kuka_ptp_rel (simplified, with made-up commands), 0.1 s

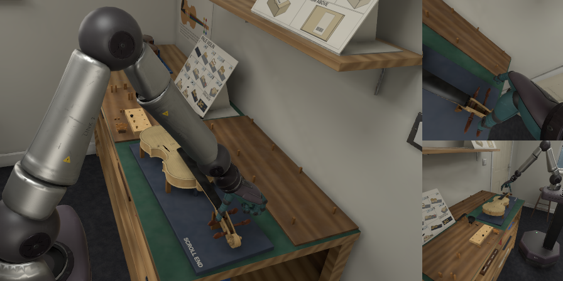R joints -21 32 -10 112 28 2 -15, 547 114 107, -5 5 -100, 100 4 -5, 96, tips 15 -12 123, 24 106 124, 6 107 125, -10 40 66, -21 39 59. Torso joints 707. Base. Camera 158 -529 775, 35 78 -52, 93 -36 8

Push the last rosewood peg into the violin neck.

PTP_REL {A1 0.08, A2 -0.01, A3 0.07, A4 0.00, A5 0.04, A6 -0.01, A7 -0.08}
